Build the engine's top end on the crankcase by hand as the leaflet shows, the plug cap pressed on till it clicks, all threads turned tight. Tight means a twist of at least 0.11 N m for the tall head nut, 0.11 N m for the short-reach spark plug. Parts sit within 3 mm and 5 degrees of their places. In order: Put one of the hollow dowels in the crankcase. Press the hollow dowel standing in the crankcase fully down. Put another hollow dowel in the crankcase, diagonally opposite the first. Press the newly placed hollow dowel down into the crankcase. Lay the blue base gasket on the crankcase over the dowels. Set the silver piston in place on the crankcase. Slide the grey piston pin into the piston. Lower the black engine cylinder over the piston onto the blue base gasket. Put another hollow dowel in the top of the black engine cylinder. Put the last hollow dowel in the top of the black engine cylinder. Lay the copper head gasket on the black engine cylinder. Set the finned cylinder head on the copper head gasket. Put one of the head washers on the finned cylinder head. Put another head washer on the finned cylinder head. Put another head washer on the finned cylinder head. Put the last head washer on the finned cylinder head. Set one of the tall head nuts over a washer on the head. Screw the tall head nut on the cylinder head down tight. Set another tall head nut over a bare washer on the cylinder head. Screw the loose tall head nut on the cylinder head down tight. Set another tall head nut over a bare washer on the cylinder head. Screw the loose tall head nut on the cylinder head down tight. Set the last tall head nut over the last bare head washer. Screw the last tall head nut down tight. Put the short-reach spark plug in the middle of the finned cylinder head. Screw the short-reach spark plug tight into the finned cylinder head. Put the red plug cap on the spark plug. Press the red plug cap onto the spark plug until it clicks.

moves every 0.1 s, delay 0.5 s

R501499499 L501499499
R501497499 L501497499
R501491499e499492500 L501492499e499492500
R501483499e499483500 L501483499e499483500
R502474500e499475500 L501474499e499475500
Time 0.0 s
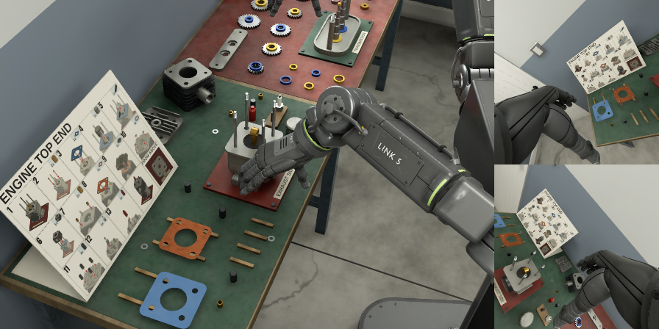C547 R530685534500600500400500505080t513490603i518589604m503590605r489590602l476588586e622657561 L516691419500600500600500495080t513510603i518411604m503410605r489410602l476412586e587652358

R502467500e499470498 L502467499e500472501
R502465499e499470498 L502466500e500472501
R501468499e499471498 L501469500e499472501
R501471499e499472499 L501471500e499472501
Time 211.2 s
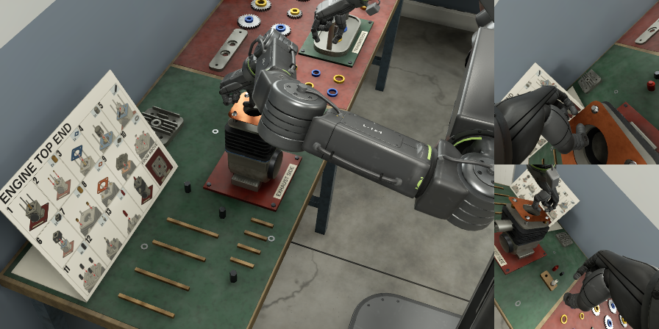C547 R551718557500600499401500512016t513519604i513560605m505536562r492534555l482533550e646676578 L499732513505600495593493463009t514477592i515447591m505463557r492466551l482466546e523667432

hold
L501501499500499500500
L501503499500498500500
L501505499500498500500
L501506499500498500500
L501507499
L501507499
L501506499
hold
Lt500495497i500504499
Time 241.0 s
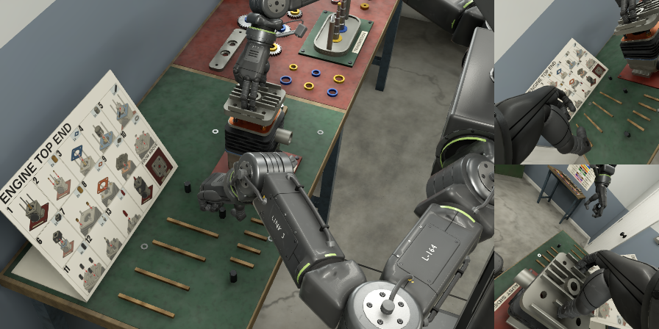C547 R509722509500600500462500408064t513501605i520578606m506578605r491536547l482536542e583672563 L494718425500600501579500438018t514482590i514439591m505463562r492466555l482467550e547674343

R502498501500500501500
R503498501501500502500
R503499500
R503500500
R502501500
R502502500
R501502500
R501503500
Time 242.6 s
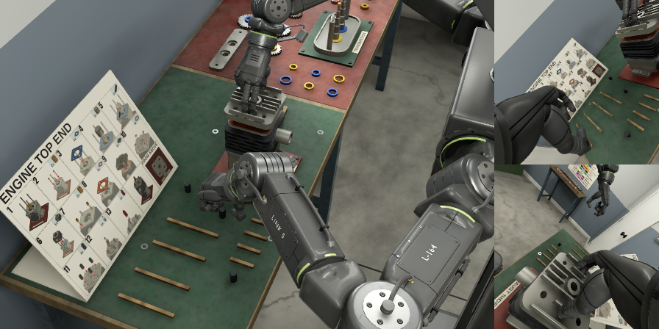C547 R509724509498600501462500408064t513501605i520578606m506578605r491536547l482536542e583673563 L494718425500600501579500438018t514482590i514439591m505463562r492466555l482467550e547674343

R502503500500500501500
R502504500
R501504500
R501504500
R501504500
R502504500501500501500e499498499
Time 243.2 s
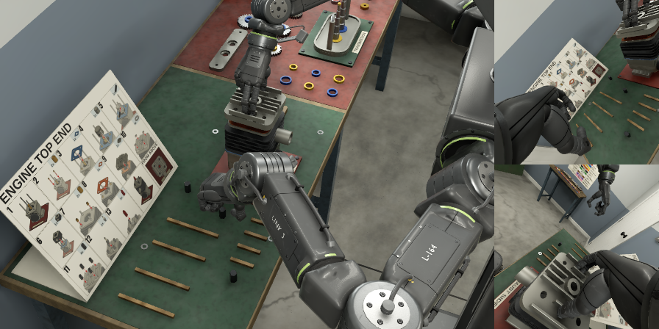C547 R509725509498600501462500408064t513501605i520578606m506578605r491536547l482536542e583674563 L494718425500600501579500438018t514482590i514439591m505463562r492466555l482467550e547674343

R502504500
R502504500
R501504500
R501504500
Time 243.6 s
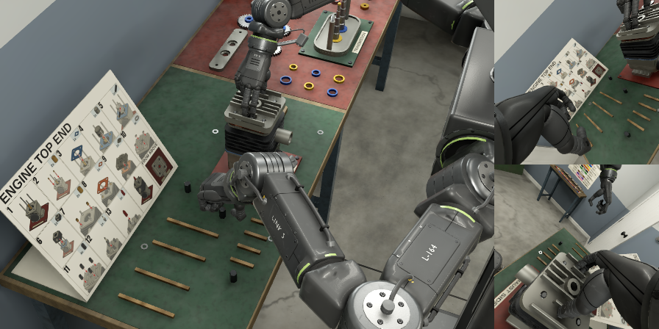C547 R509727509498600501462500407064t513501605i520578606m506578605r491536547l482536542e583675563 L494718425500600501579500438018t514482590i514439591m505463562r492466555l482467550e547674343

hold
hold
hold
R501498500500500500500
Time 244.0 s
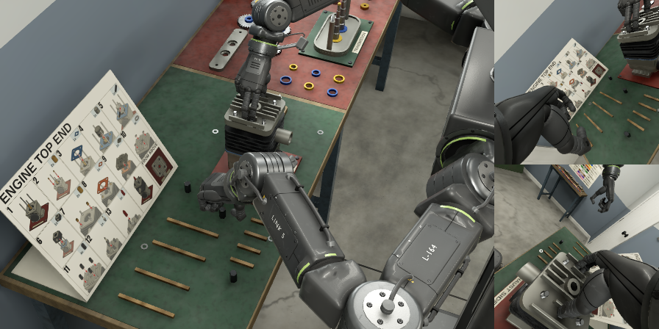C547 R509729509497600502462500407064t513501605i520578606m506578605r491536547l482536542e583675563 L494718425500600501579500438018t514482590i514439591m505463562r492466555l482467550e547674343

hold
hold
hold
Rt504549489i499475498m498475496
R502497500
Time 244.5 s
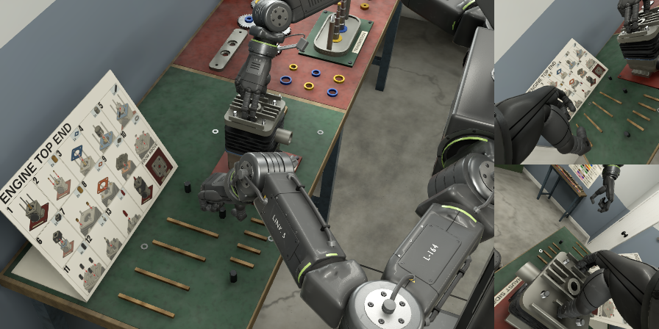C547 R509729509496600501462500408064t513501605i520578605m506578605r491536547l482536542e583675563 L494718425500600501579500438018t514482590i514439591m505463562r492466555l482467550e547674343

hold
hold
hold
R501500500t503542493i499479499m500479497
Rt501518500i500491500m500491499
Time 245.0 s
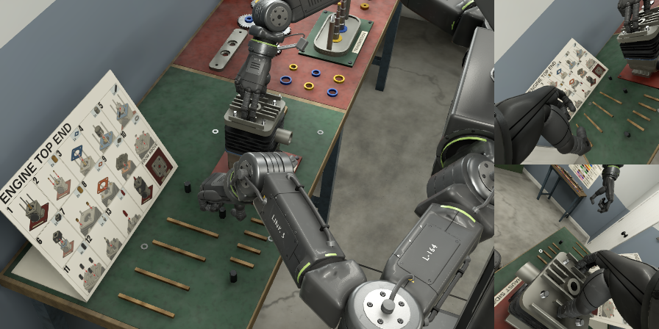C547 R509729509496600501462500407064t513501605i520578606m505578605r491536547l482536542e583675563 L494718425500600501579500438018t514482590i514439591m505463562r492466555l482467550e547674343

Rt500499500i500501500m500501500
Rt500499500i500501500
R502499500t500499500i500502500m500502500
hold
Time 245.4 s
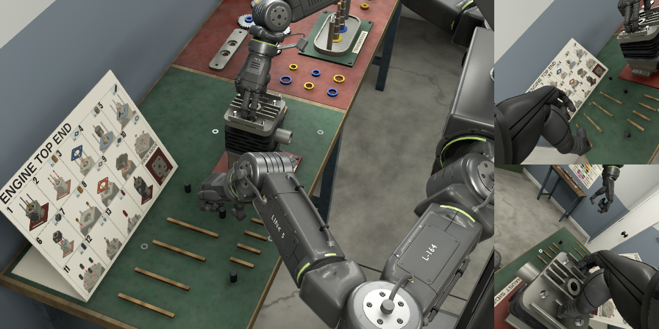C547 R509729509497600501462500407064t513500605i520578606m504578606r491536547l482536542e583675563 L494718425500600501579500438018t514482590i514439591m505463562r492466555l482467550e547674343

hold
hold
R501494500m499501500 L505508505500502500500
R502488501 L509518511500504500500t500495499i500505499m500500499r500500499
R504484504500503500500 L515532519500507500500t500498500i500502500m500500501r500501500
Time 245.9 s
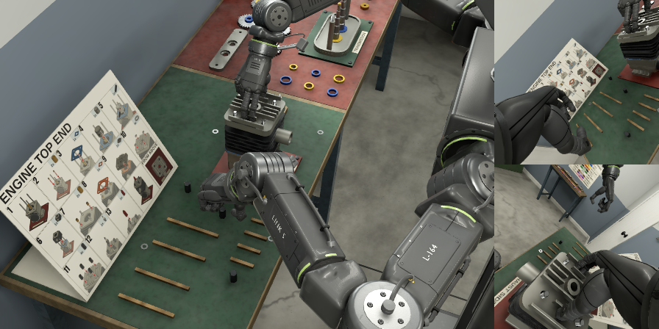C547 R509729509496600501462500408070t513497605i520580605m504579606r491536547l482536542e583675563 L494718425500600501579500438018t514482590i514439591m505463562r492466555l482467550e547674343

R508483509500507499500 L519542526500509500500t501495499i501505499m500500499
R514486516500512499500i500501500m501502500r500499503l500499503 L523549530500510500500t501489497i502510496m500500498r499500498l501499498
R520490523500517499500t500499500i500502500 L525553532500511500500t500501501i500499501m500500501r499500500l501500500
R525492528500521500500m501502500r500498506l501498505e536487519 L526554533500512500500m500500501r500500501e471506526
R527493530499523500500t499499500r500499503l500499502e540486519 L526555533500512500500l500500501e469509531
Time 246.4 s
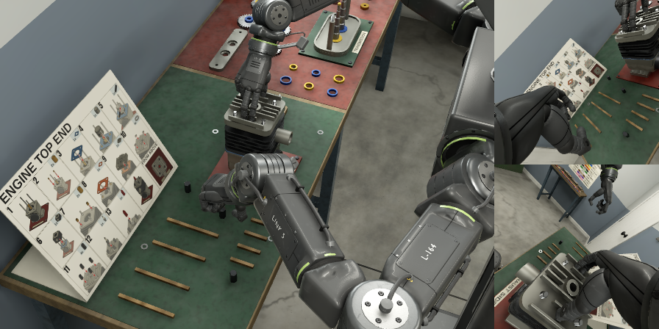C547 R509728509496600501462500408071t513497605i520581605m504580606r491536547l482536542e584675563 L495720426500600500578500437017t514481590i514440591m505463562r492466555l482467550e546674343

R528494530499524500500m501500500l501498503e527490511 L525554533501512500500l500500501e470514534
R528494531499524499500r500500502e542491516 L525555532501512500500t500501500e471521536
R528494531499524499500l501499502e541493514 L525555532501512500500e472527538
R528494531499524500500 L525555532500512501500
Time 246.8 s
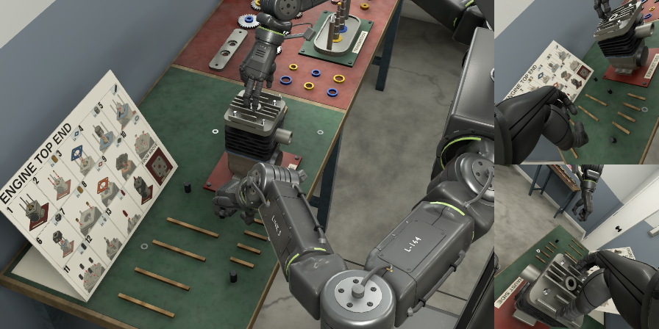C547 R512724513497600502454500411071t513498605i520581605m504582606r491535548l482535544e589671567 L500733434500600500572500430005t515474589i515448589m505463561r492466554l482467549e540675348

R527494530500524500500r500500502 L524553531500511501500
R527494530500525499500l500501501 L521550528501510501500
R527494530499525499500 L515542519501507500500
R527494530499525499500 L509532511
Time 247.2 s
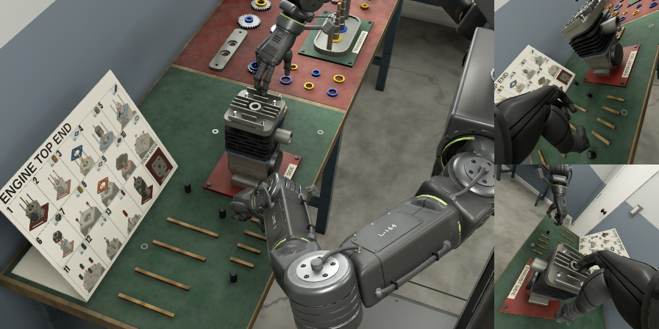C547 R521721524498600502430500428073t512496605i520583605m505583606r491534553l482532548e603667573 L509753446501600500561499420015t514480591i514442592m505464562r492466556l482467550e530679359

R527493530499524499500 L504519504
R527494530500524499500
R527494530500524499500 L501503500
R527494530500524499500
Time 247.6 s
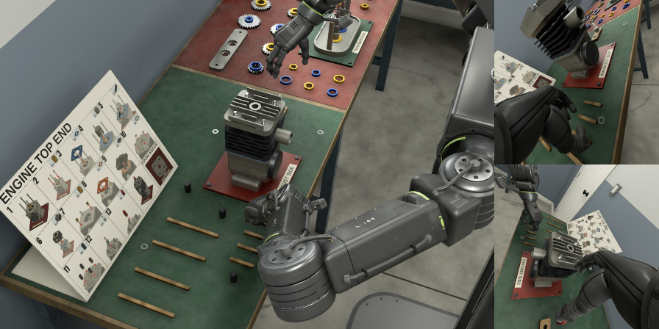C547 R530720534499600501413500450073t512496605i520583605m505583606r492534555l482532550e617666577 L516771456500600499550499413015t514480591i514441592m505464562r492466556l482467550e523690371

R526494529500524500500
R524496527500522500500
R519503521500517499500
R513510513500511499500
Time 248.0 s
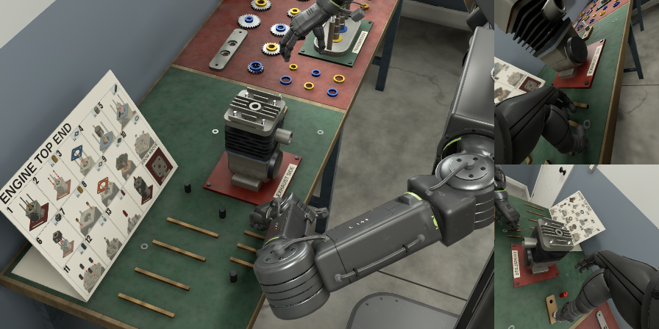C547 R538718544500600500403500476073t512496605i520583605m505583606r492534555l482533550e630669579 L518779459500600500547500412015t514480591i514441592m505464562r492466556l482467550e522696374

R507511506
hold
hold
hold
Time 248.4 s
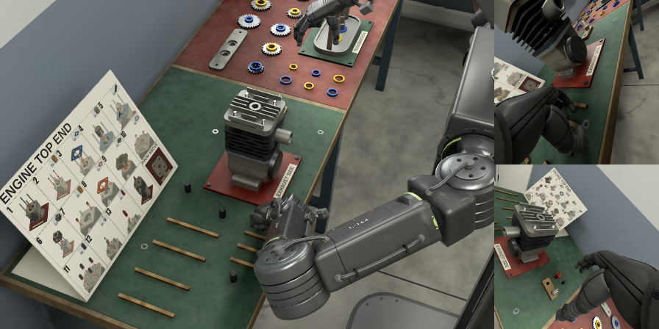C547 R547716554500600500400500503073t512496605i520583605m505583606r492534555l482533550e641673579 L518780460500600500547500412015t514480591i514441592m505464562r492466556l482467550e522697375

hold
hold
hold
R500500498
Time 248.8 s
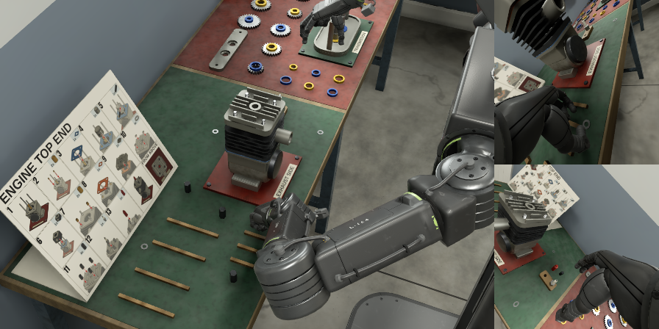C547 R550719558501600500401501513073t512496605i520583605m505583606r492534555l482533550e644676578 L518780460500600500547500412015t514480591i514441592m505464562r492466556l482467550e522697375

R499500498 L500500500
hold
hold
hold
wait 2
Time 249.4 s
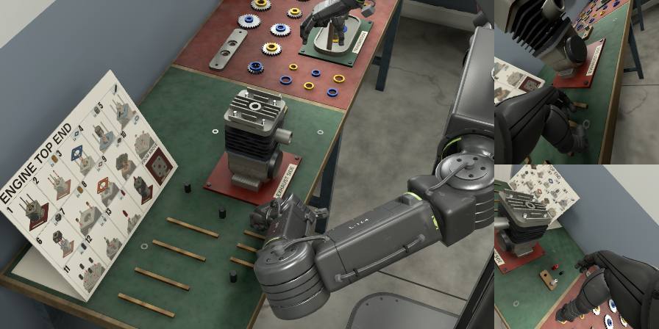C547 R550719558501600500401501513073t512496605i520583605m505583606r492534555l482533550e644676578 L518780460500600500547500412015t514480591i514441592m505464562r492466556l482467550e522697375

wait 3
R501499499
L501502498
L501509497
L500515497
L500518497e500509505
L500515498
L501509499
hold
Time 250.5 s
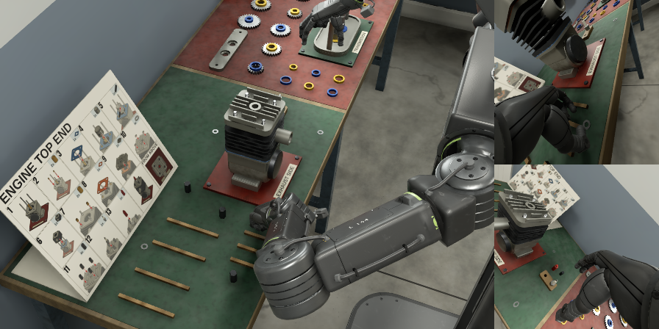C547 R549719558501600500401501513073t512496605i520583605m505583606r492534555l482533550e644675579 L518780460500600500547500412015t514480591i514441592m505464562r492466556l482467550e522697375

hold
L501500499
hold
Lt500498500i500502500
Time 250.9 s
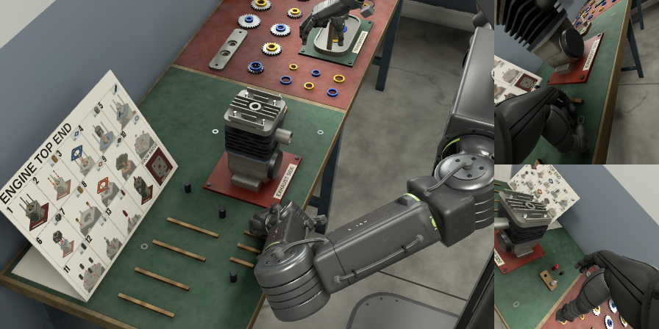C547 R549719557501600500401501513073t512496605i520583605m505583606r492534555l482533550e644675579 L518785459500600500547500412015t514480591i514441592m505464562r492466556l482467550e522699376

Lt500495500i500505500
hold
Li501505500
Li501505500
Lt501498500i501505500
Li500505500
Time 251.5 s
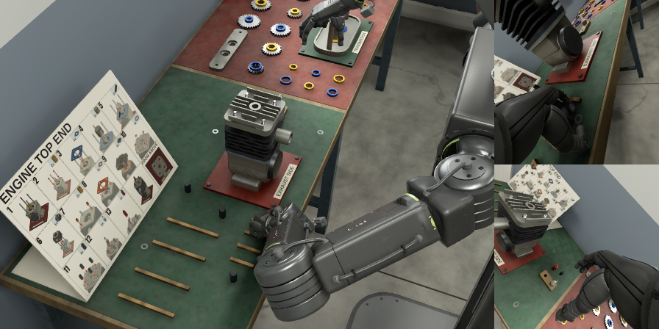C547 R549719558501600500401501513073t512496605i520583605m505583606r492534555l482533550e644676579 L518786459500600500547500412013t514479591i514442592m505464562r492466556l482467550e522700376

Lt500497500i500505500
Lt500499500i500501500
Lt500499498i500502498r500500499l500500499
Lt500497497i501504497m500500497r500500497l500500498
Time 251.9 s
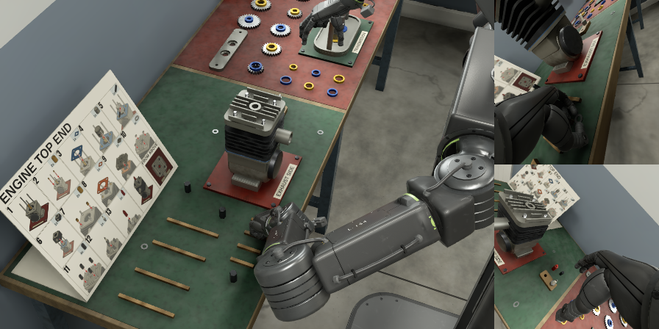C547 R549719558501600500401501513073t512496605i520583605m505583606r492534555l482533550e644676579 L518786459500600500547500412006t514475591i515448592m505464562r492466556l482467550e522700376

L501501499
Lt501495498i501505498l501500498
Lm500500497r500500498l501500498
L501501499r500500498
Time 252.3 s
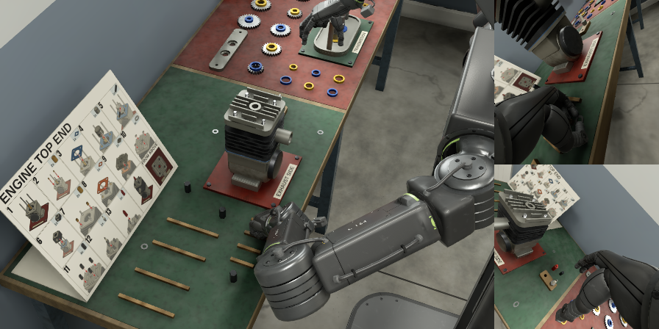C547 R549719558501600500401501513073t512496605i520583605m505583606r492534555l482533550e644676579 L518786459500600500547500412004t515474591i515451592m505464562r492466556l482467550e522700376

Lt500495498m500500497r500500498l500500498
hold
Lm500500498r500499498l500499498
hold
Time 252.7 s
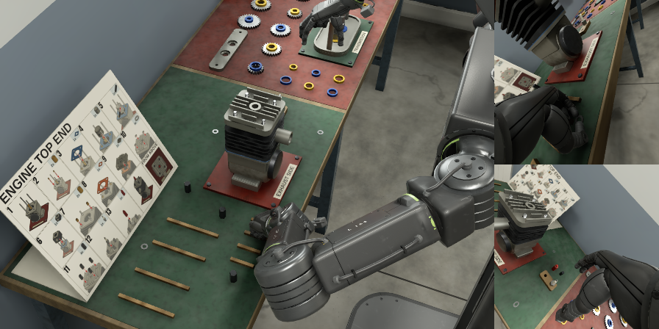C547 R549719557501600500401501513073t512496605i520583605m505583606r492534555l482533550e644676579 L518786459500600500547500412004t515474590i515451591m505464559r492467553l482467548e522700376

hold
L500490500
L500479501500500501500m500499499r499499499l500499499
L498466508500499501500
L498456515501497501500
L496447523502495502500e491474511
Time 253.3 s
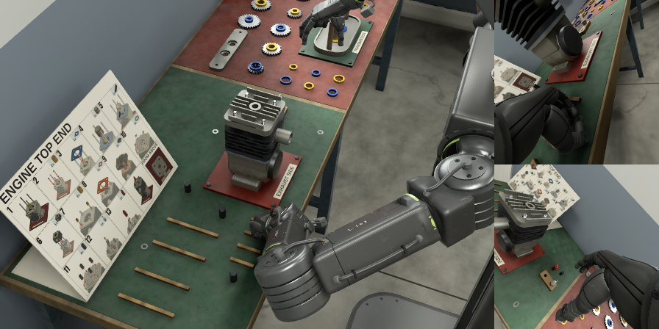C547 R549719558501600500401501513073t512496605i520583605m505583606r492534555l482533550e644676579 L518786459500600500547500412004t515474590i515451591m505463555r492466550l482466545e522700376

L495440528503494502500e490470514
L495436531503493502500
L495435531503493502500
L496434531503493502500
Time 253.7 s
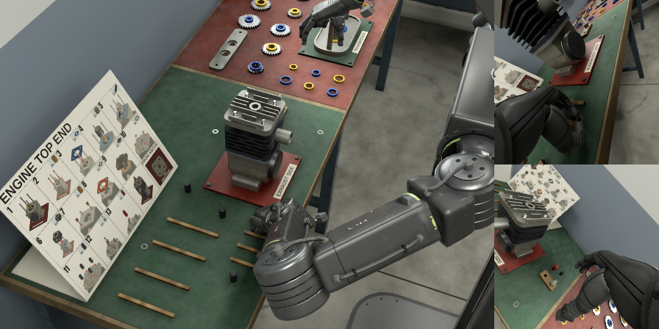C547 R549719557501600500401501513073t512496605i520583605m505583606r492534555l482533550e644676579 L518781460500600500547500412005t515474590i515451592m505463554r491465549l482465544e522697375

L495434532503493502500e493466525
L495435533503493502500e494465528
L494437535503493502500e495466529
L493447541503493502500e496471539
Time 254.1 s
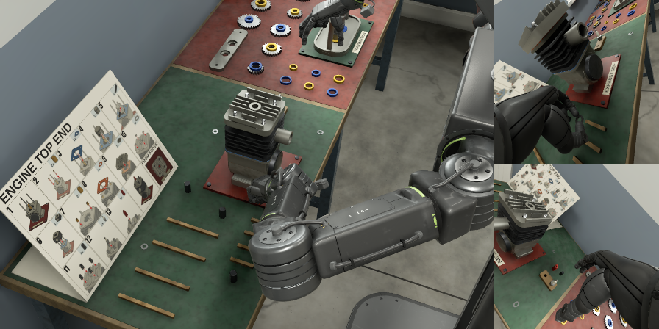C547 R549719558501600500401501513073t512496605i520583605m505583606r492534555l482533550e644676579 L516763468498600503553504415005t515474590i515451592m505462554r491465548l482465544e519688379

L493460545503493502500
L494481539502495502500
L496498527
L498506513501498501500
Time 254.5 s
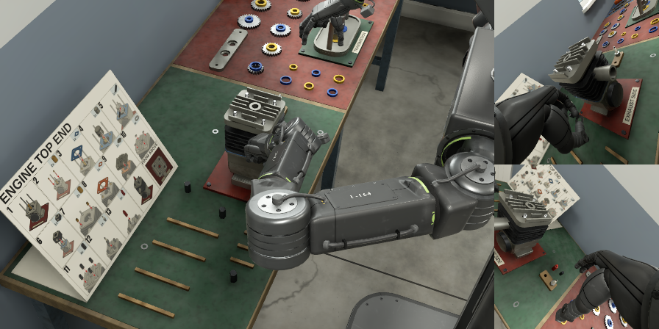C547 R549719557501600500401501513073t512496605i520583605m505583606r492534555l482533550e644676579 L514741479495600506559507420005t515474590i515451592m505462554r491465548l482465544e516678386

hold
L500501500
hold
hold
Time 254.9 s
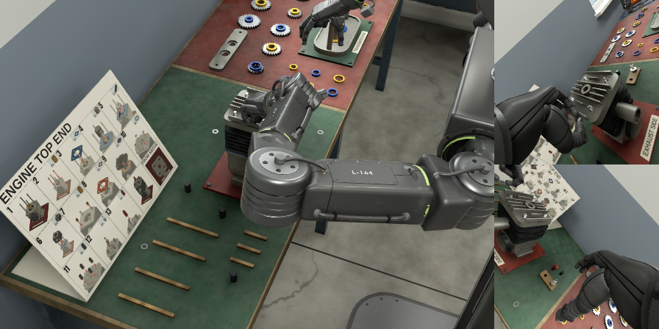C547 R549720558501600500401501513073t512496605i520583605m505583606r492534555l482533550e644676579 L511727493493599508565511425005t515474590i515451592m505462554r491465548l482465544e515670399

hold
hold
hold
hold
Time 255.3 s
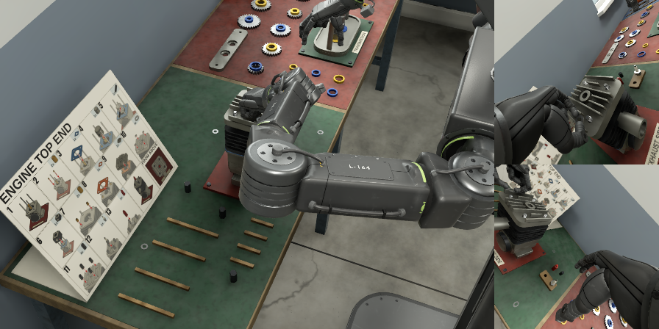C547 R549719558501600500401501513073t512496605i520583605m505583606r492534555l482533550e644676579 L510729497492599508566512426005t515474590i515451592m505462554r491465548l482465544e515671402

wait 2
L501500499
L503500501
L504501502
L505501503
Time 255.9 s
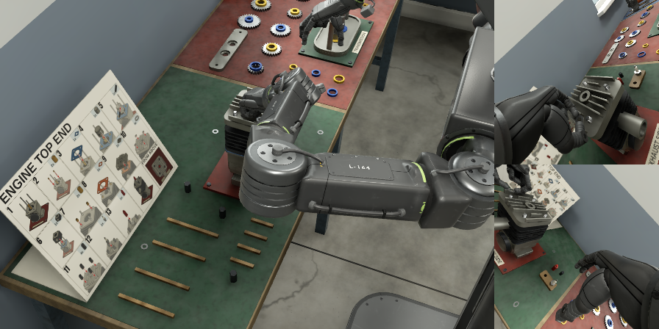C547 R549719558501600500401501513073t512496605i520583605m505583606r492534555l482533550e644676579 L510729497492599508566512426005t515474590i515451592m505462554r491465548l482465544e515671403

L505501502
L505502502
L504502501
L502503500
L501503499
L501503498
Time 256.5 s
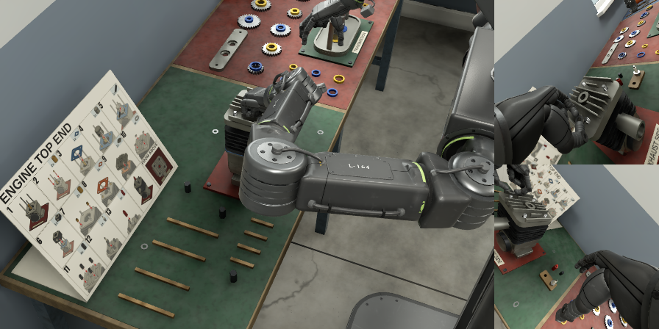C547 R549719558501600500401501513073t512496605i520583605m505583606r492534555l482533550e644676579 L511729498492599508566512426005t515474590i515451592m505462554r491465548l482465544e515672404

L501503498
L501503498
L500503499
hold
